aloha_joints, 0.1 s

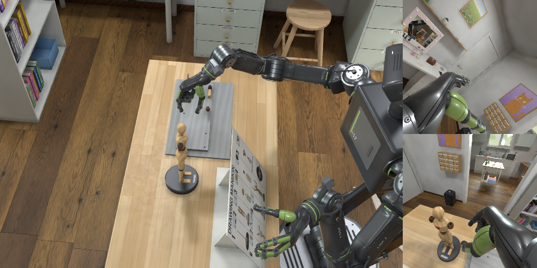R joints 62 41 -27 86 55 -81 48, 628 -265 307, 16 48 -86, 96 -27 2, 25, tips 15 19 124, 16 74 125, 6 44 73, -10 39 64, -22 39 59. L joints 44 26 -9 127 -14 -83 113, 555 304 486, 98 -22 2, -22 -97 -9, 96, tips 15 12 123, 21 -106 124, 4 -106 125, -13 -107 122, -28 -104 102. Torso joints 475. Base. Camera 839 824 1599, -14 -60 -79, -98 20 3
[0.761, 0.448, -0.165, 2.220, -0.239, -1.447, 1.972, 1.00, 0.015, 0.012, 0.123, 0.021, -0.106, 0.124, 0.004, -0.106, 0.125, -0.013, -0.107, 0.122, -0.028, -0.104, 0.102, 1.084, 0.709, -0.479, 1.506, 0.968, -1.409, 0.837, 0.26, 0.015, 0.019, 0.124, 0.016, 0.074, 0.125, 0.006, 0.044, 0.073, -0.010, 0.039, 0.064, -0.022, 0.039, 0.059, 0.475, 0.000, 0.000, 0.000]

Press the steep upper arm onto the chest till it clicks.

[0.761, 0.448, -0.166, 2.220, -0.240, -1.447, 1.972, 1.00, 0.015, 0.012, 0.123, 0.021, -0.106, 0.124, 0.004, -0.106, 0.125, -0.013, -0.107, 0.122, -0.028, -0.104, 0.102, 1.052, 0.784, -0.534, 1.554, 0.943, -1.437, 0.795, 0.26, 0.015, 0.020, 0.125, 0.015, 0.074, 0.125, 0.006, 0.044, 0.074, -0.010, 0.040, 0.065, -0.021, 0.039, 0.059, 0.475, 0.000, 0.000, 0.000]
